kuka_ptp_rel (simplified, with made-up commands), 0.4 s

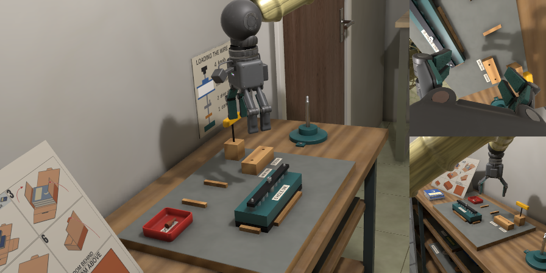R joints 138 34 51 109 -54 -73 8, 669 -119 169, -1 1 -100, 74 -67 -1, 104. Torso joints 519. Base. Camera 191 883 568, 48 -80 -36, -87 -48 -10

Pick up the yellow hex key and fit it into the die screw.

PTP_REL {A1 1.25, A2 0.72, A3 -6.91, A4 -7.71, A5 1.73, A6 0.04, A7 17.58}
